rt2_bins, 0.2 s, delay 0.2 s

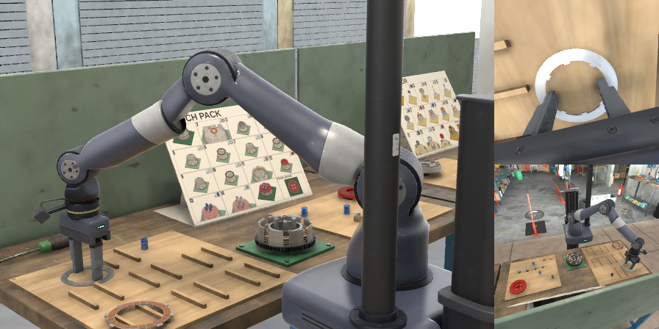R 541 368 880, 1 0 -100, 98 19 0, 56. Base. Camera -747 916 1422, 78 -58 -23, -60 -80 -2

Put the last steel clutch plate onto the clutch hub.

0 126 123 148 128 128 128 120 128 128 128
